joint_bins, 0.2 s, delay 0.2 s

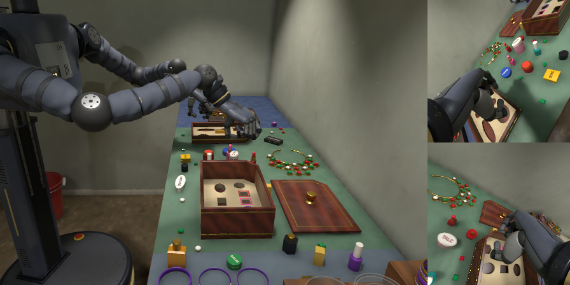R joints 67 2 -58 60 25 -75 48, 710 12 935, 5 1 -100, 100 0 5, 16, tips 17 25 106, 17 68 108, 6 44 74, -10 40 66, -21 39 60. L joints 19 55 -20 119 46 -72 24, 506 287 897, 3 -1 -100, -98 22 -3, 16, tips 17 -25 106, 17 -67 107, 6 -43 74, -10 -41 66, -21 -39 60. Torso joints 685. Base. Camera 803 -834 1290, -19 90 -39, 98 22 2

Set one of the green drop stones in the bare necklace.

128 128 128 128 128 128 128 42 128 128 128 128 128 128 128 128 128 128 128 128 128 128 128 132 111 116 107 119 143 117 42 128 128 128 128 128 128 128 128 128 128 128 128 127 128 128 128 128 128 128
